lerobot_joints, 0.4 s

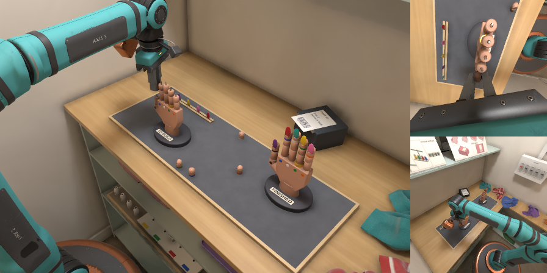R joints -30 -10 103 0 87 -102, 489 245 1025, 0 0 -100, -74 -67 0, 17. Camera 225 -632 1604, 33 68 -66, 90 -44 0
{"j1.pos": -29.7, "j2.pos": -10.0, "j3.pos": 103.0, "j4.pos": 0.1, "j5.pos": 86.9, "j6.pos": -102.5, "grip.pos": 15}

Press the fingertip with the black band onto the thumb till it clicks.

{"j1.pos": -29.7, "j2.pos": -10.0, "j3.pos": 105.0, "j4.pos": 0.1, "j5.pos": 84.9, "j6.pos": -102.4, "grip.pos": 0}
